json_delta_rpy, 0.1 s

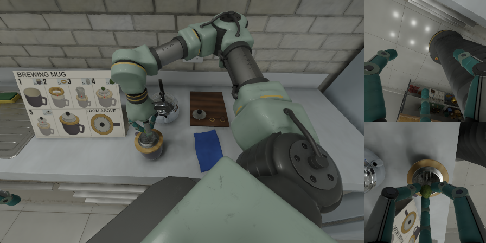R 408 -189 157, 1 -1 -100, -18 98 -1, 22, tips 0 -18 146, 17 10 146, -16 9 146. L 362 208 253, 0 0 -100, 12 -99 0, 117, tips 0 67 147, 57 -33 147, -57 -33 147. Base. Head -44 48. Camera 83 -53 575, 48 -46 -75, -69 -72 0

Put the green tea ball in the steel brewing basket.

{"right": {"position": {"x": 0.5, "y": 0.8, "z": -0.3}, "rotation": {"roll": -0.2, "pitch": 0.3, "yaw": -0.4}, "grip": 0.05}}
